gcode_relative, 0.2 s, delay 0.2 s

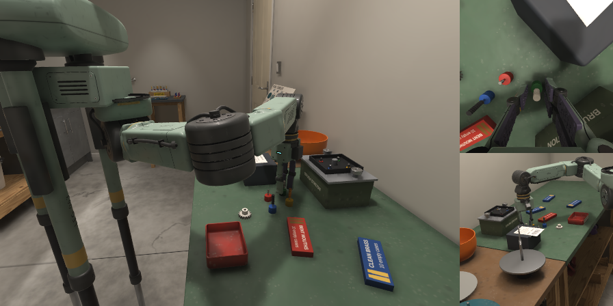R 657 17 34, 0 0 -100, 72 69 0, 31. Base. Camera 431 -610 382, 9 93 -35, 99 -10 -2

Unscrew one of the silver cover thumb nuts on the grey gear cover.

G91 G1 X1.9 Y0.8 Z22.8 A0.0 B-0.1 C-22.1 S30.6
